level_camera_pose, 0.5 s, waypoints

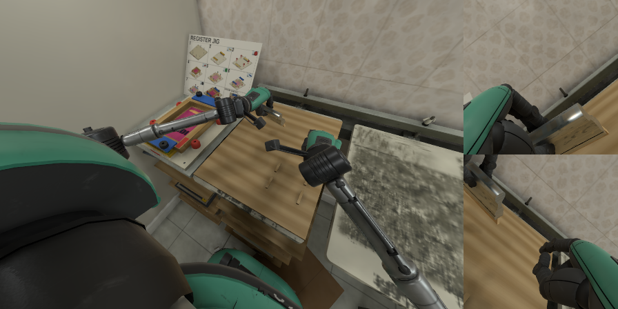R 216 381 306, 17 94 29, 46 -34 82, 0, tips 33 78 95, 29 110 122, 5 40 64, -10 38 58, -22 38 55. L 121 355 512, 43 79 43, -55 61 -56, 5, tips 15 -28 123, 23 -47 125, 6 -48 124, -10 -43 56, -22 -42 51. Base. Head 33 44. Camera 1278, -4 77 63, 100 5 0
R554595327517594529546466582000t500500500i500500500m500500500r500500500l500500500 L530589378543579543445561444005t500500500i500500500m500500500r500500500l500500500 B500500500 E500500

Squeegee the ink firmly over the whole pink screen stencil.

Rr500499500 L530588378543579543445561444000t505469488i494518490m499514491
